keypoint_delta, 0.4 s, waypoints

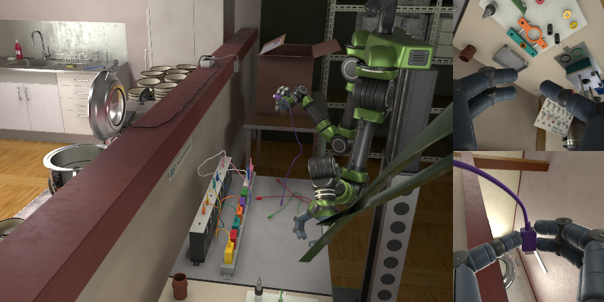R 248 533 1921, -49 -44 -76, 34 -89 30, 12, tips 0 -14 128, 12 14 130, -12 14 130. L 247 754 1068, -40 91 -14, 52 9 -85, 25, tips 0 21 129, 12 -20 131, -12 -20 130. Base. Camera 1097, 0 39 92, 100 -1 0

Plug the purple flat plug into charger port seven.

R444601472454469563439494567t500513493i500486491m500488494 L500500500502501496497500503t500500500i500500500m500500500 B500500500
